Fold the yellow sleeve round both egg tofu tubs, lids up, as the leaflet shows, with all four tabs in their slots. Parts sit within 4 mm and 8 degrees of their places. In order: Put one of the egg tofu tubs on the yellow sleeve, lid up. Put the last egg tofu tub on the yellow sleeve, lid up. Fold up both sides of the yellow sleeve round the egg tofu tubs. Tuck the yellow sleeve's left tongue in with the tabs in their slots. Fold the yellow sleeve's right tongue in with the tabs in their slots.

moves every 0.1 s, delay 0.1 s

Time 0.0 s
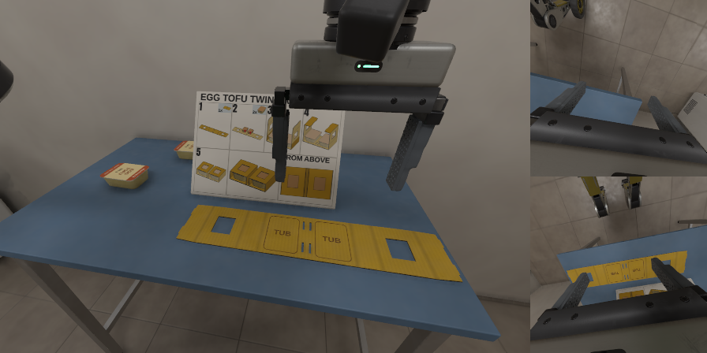C533 R519535302500600501401500514110e586502283 L354558305500600500401500513110e426505304

hold
B500500503
B500500509
B500500518
B500500528
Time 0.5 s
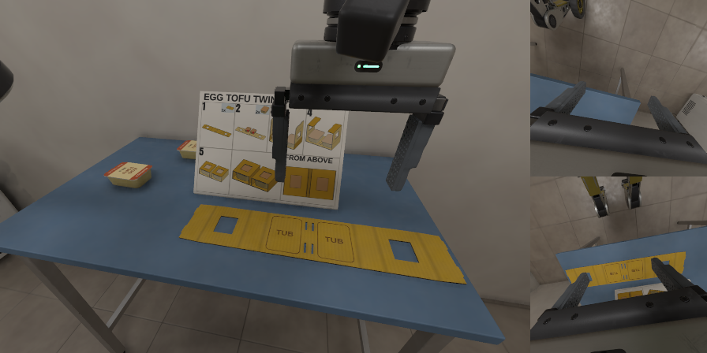C533 R519535302500600501401500513110e586502283 L354558305500600500401500513110e427505305

R499500500 L499500499 B500500537
B500500544
B500500552
L500500499 B500500559
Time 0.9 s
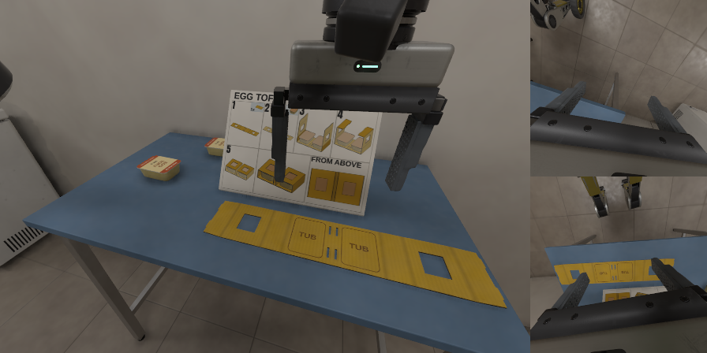C533 R519535302500600501401500514110e587502282 L354558305500600500401500513110e428505306

B500500565
B500500569
B500500574
B500500577
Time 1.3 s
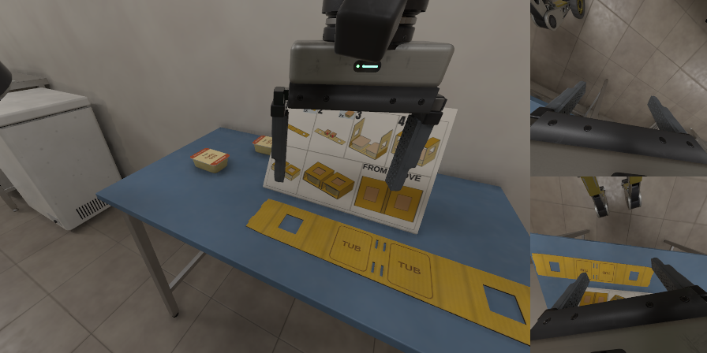C533 R519535302500600500401500514110e587502281 L354558305500600500401500513110e429505306

R499500500 L499500499 B500500579
B500500580
L500500500 B500500580
B500500578
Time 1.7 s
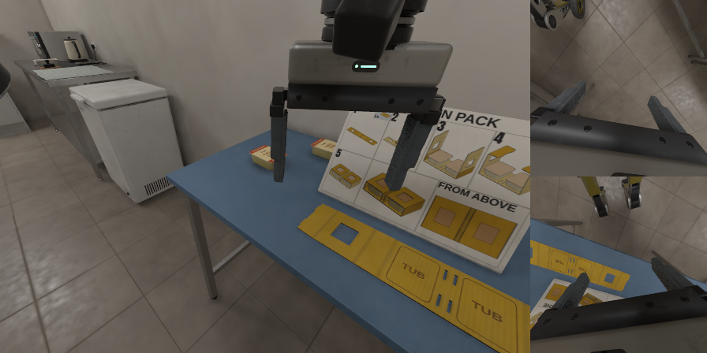C533 R519535302500600500401500513110e587502281 L354558304500600500401500513110e429505306

B500500576
B500500573
B500500569
B500500563
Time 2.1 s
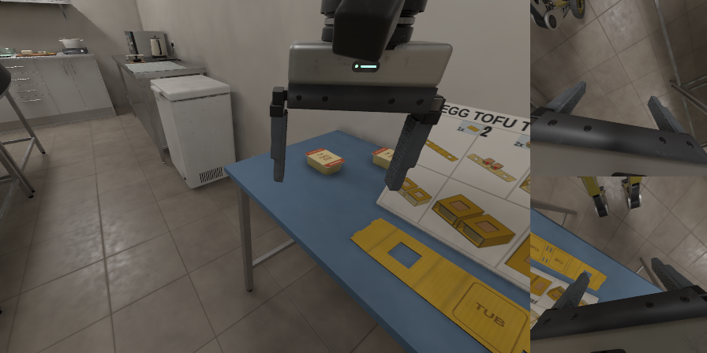C533 R519535302500600500401500514110e587502281 L354558305500600500401500513110e428505306

B500500557
R501500500 B500500550
L500500501 B500500543
L501500501 B500500534
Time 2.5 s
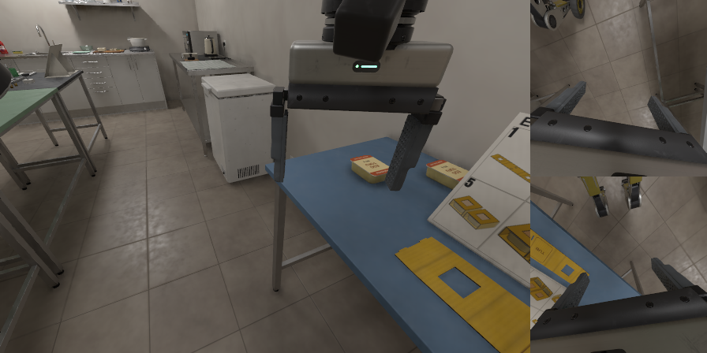C533 R519535302500600501401500514110e586502282 L354558305500600500401500513110e428505305

B500500525
B500500516
R501500500 L501500501 B500500508
B505500500
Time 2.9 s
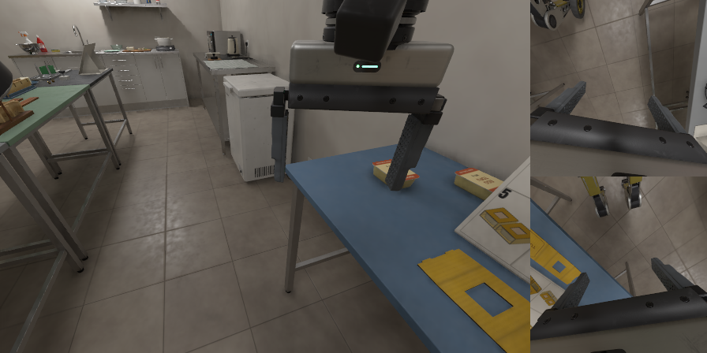C533 R519535302500600501401500514110e586502283 L354558305500600500401500513110e427505304

B517500494
B530500489
B542499485
B552499482
